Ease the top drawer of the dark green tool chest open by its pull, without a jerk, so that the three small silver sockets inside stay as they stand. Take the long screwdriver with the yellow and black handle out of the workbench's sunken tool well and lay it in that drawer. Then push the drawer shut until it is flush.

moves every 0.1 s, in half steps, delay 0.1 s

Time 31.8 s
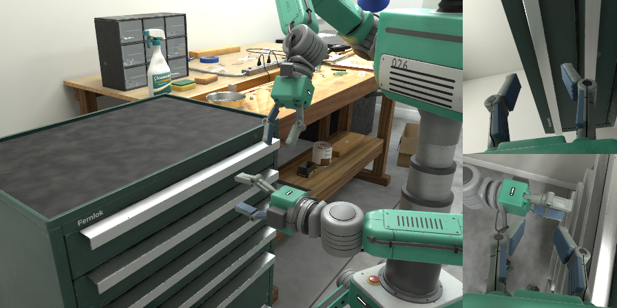C522 R525569442471576442417511555040e543489550 L506594433421500562500600501055e631584384

hold
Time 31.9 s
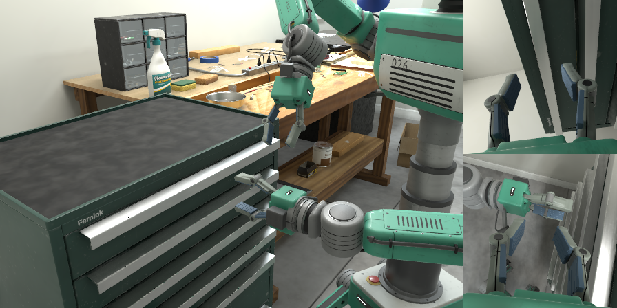C522 R525569442471576442417511555040e543489550 L506594433421500562500600501055e631584384

done
